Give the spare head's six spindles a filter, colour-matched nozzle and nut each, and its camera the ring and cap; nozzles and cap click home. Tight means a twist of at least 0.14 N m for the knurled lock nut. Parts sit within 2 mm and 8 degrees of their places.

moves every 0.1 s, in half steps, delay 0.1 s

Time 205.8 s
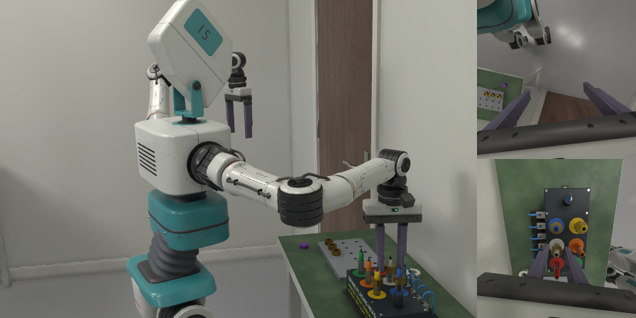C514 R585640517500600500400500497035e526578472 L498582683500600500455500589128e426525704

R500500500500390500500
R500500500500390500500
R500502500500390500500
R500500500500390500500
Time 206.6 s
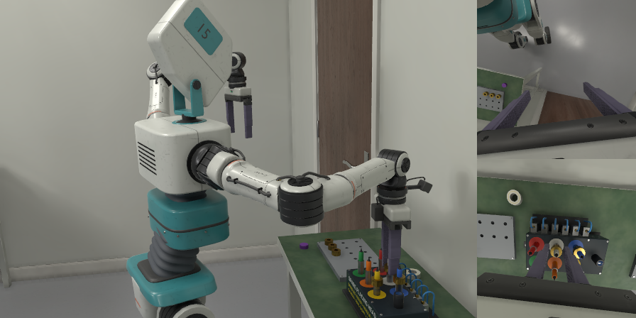C514 R585640517500600499512499401035e526578472 L498582683500600500455500589128e426525704

R500500500500390500500
R500500500500390500500
R500500500500390502500
R500500500500390502500
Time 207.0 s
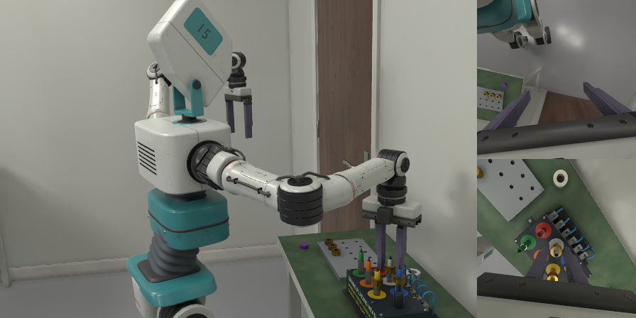C514 R585640517500600499581499442035e526578472 L498582683500600500455500589128e426525704

R500500500500390500500
R500500500500390500500
R500500500500390500500
R500500500500390502500
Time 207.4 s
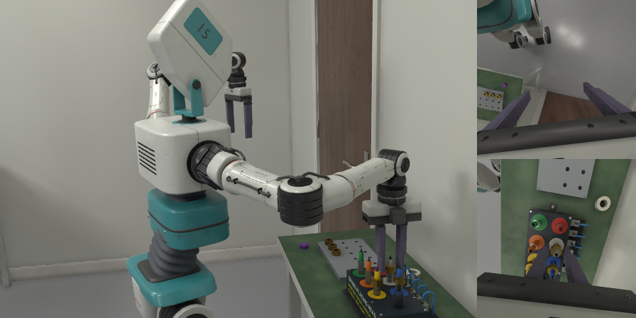C514 R585640517500600499598500520035e526578472 L498582683500600500455500589128e426525704

R500500500500390502500
R500500500500390500500
R500500500500390500500
R500500500500390500500
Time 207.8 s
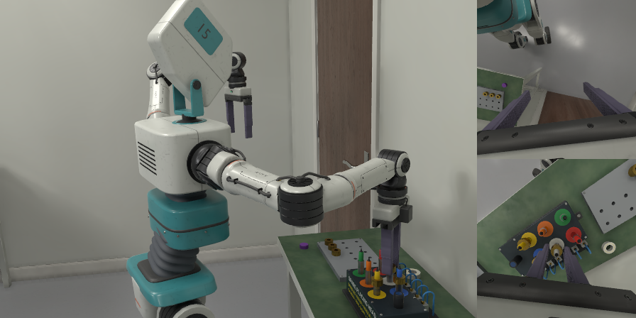C514 R585640517500600499551500586035e526578472 L498582683500600500455500589128e426525704

R500500500500390500500
R500500500500390500500
R500500500500396502500
R500500500500436502500
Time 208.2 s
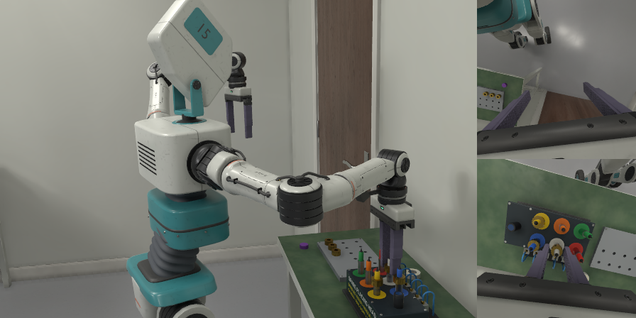C514 R585640517500600500472500596035e525578472 L498582683500600500455500589128e426525704

R500500500500478500500
hold
R500500500500500500482
hold
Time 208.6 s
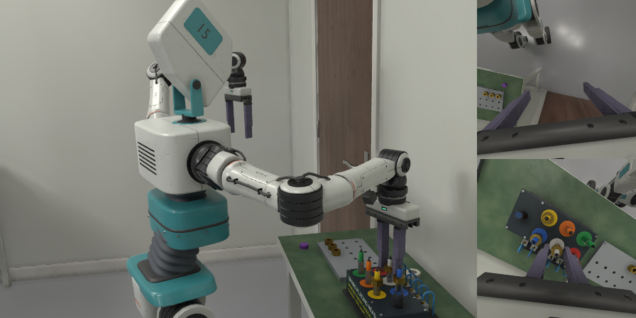C514 R585640517500600500454500589035e526578472 L498582683500600500455500589128e426525704

hold
hold
hold
hold
R500500498498546500500
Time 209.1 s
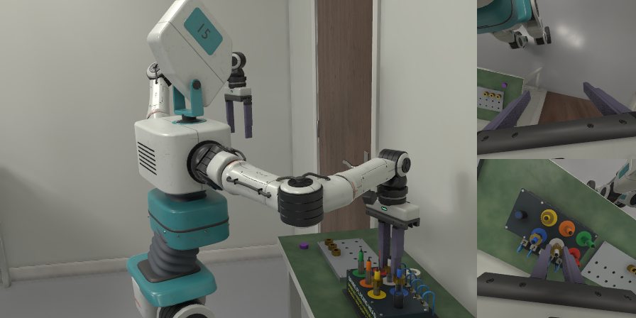C514 R585640517500600500454500589026e526578472 L498582683500600500455500589128e426525704

R500500498498592500500
R500500500500608498500
R500500500500610498500
R500500500500610500500
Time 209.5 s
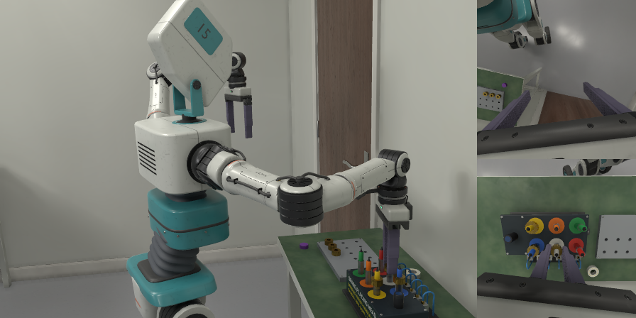C514 R585640517500600500517500599026e526578472 L498582683500600500455500589128e426525704

R500500500500610500500
R500500500500612500500
R500500500500612500500
R500500500500610500500
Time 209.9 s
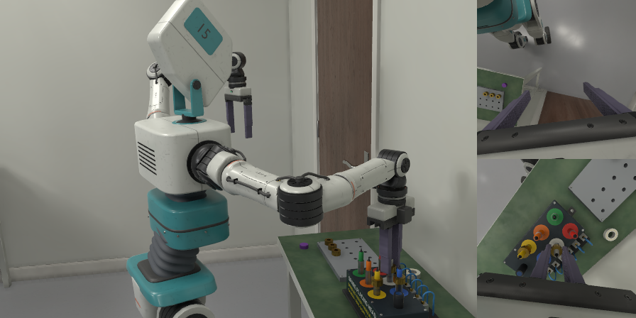C514 R585640517500600500584500554026e526578472 L498582683500600500455500589128e426525704

R500500500500610500500
R500500500500610500500
R500500500500610500500
R500500500500610500500
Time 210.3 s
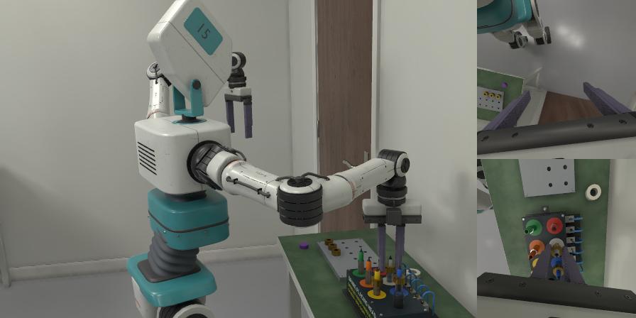C514 R585640517500600500597500475026e525578472 L498582683500600500455500589128e426525704

R502500500500610500500
R502500500500610500500
R502500500500612500500
R502500500500612500500
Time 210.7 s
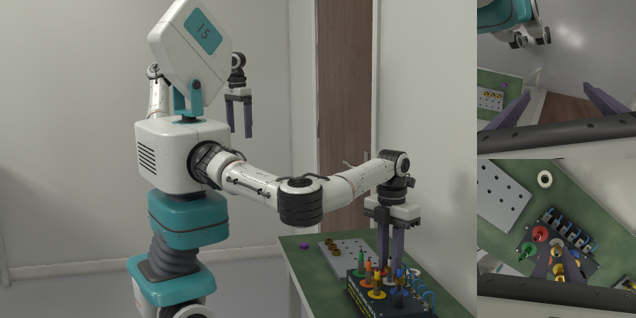C514 R585640517500600500547500412026e526578472 L498582683500600500455500589128e426525704

R502500500500610500500
R502500500500610500500
R502500500500610500500
R502500500500610500500
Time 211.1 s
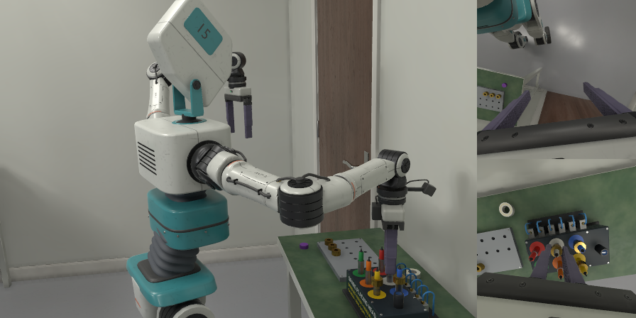C514 R585640517500600500467500406026e526578472 L498582683500600500455500589128e426525704

R502500498500612500500
R502500498498612500500
R502500498498610500500
R502500498500610498500
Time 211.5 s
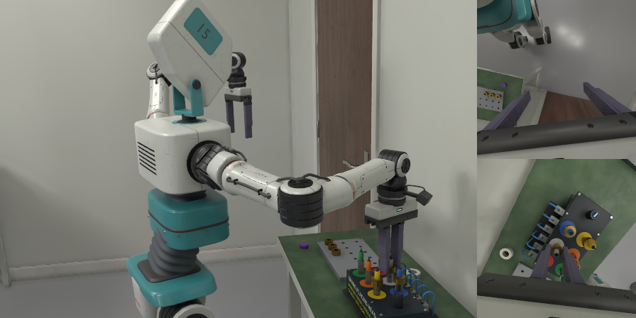C514 R585640517500600500408500461026e526579472 L498582683500600500455500589128e426525704

R502500498498610500500
R500500498498610500500
R500500498500604500510
R500500498500566500509
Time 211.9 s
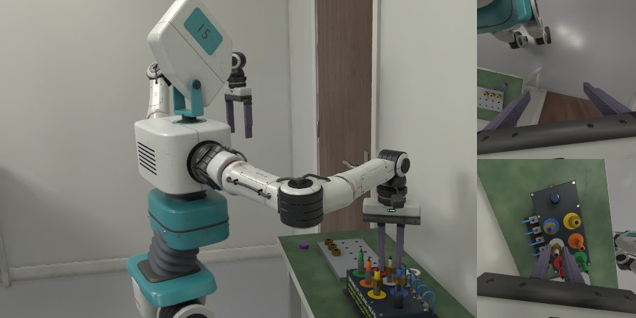C514 R585640517500600500408500540026e526579472 L498582683500600500455500589128e426525704

hold
hold
R500500500500492500500
R500500502500454500500
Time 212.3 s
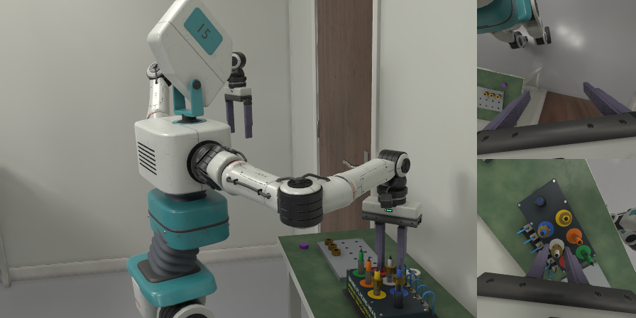C514 R585640517500600500418500557035e526578472 L498582683500600500455500589128e426525704

R500500502500414500500
R500502500500394500500
R500500500500390500500
R500500500500390500500
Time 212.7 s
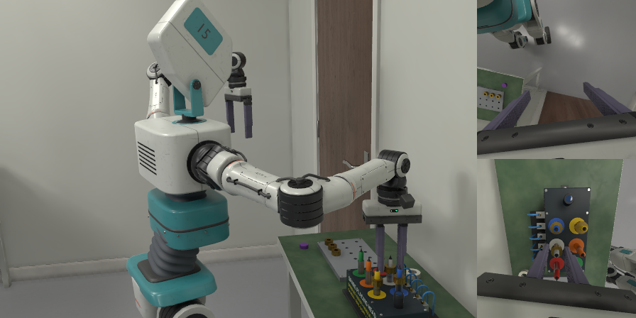C514 R585641517500600500400500497035e526579472 L498582683500600500455500589128e426525704

R500500500500390500500
R500500500500390500500
R500500500500388500500
R500500500500388500500
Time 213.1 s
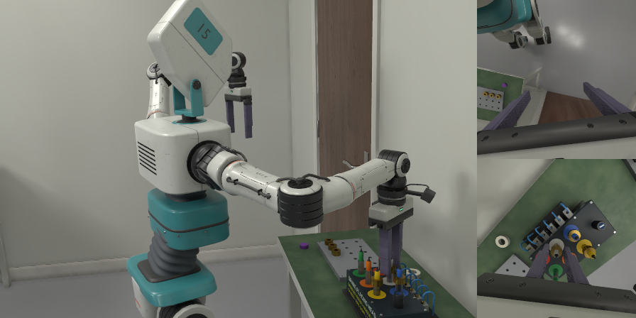C514 R585641517500600500435500424035e526579472 L498582683500600500455500589128e426525704

R500500500500390500500
R500500500500390500500
R500500500500390500500
R500500500500390500500
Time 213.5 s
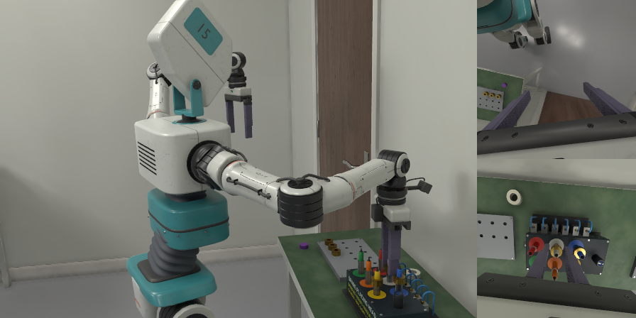C514 R585641517500600500512500401035e526579472 L498582683500600500455500589128e426525704

R500500500500390500500
R500500500500390500500
R500500500500390502500
R500500500500390502500
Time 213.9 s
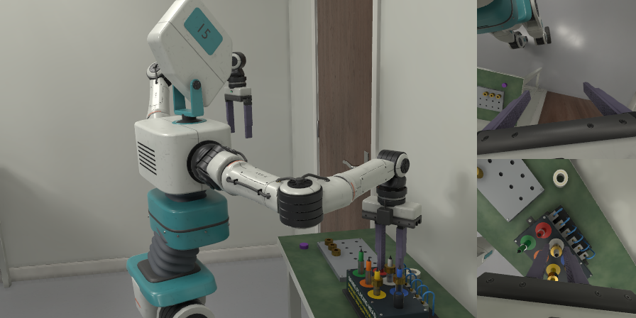C514 R585641517500600500581500442035e526578472 L498582683500600500455500589128e426525704

R500500500500390500500
R500500500500390500500
R500500500500390500500
R500500500500390500500
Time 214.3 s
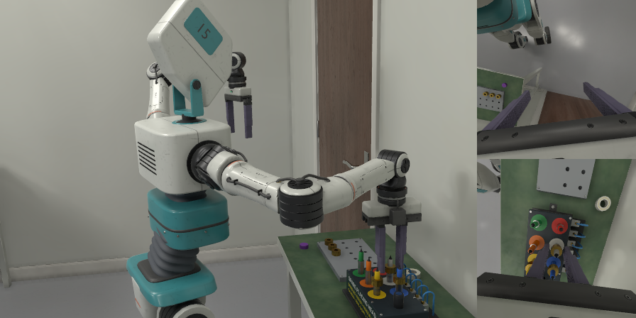C514 R585641517500600500598500520035e526579472 L498582683500600500455500589128e426525704

R500500500500390500500
R500500500500390502500
R500500500500390502500
R500500500500390500500
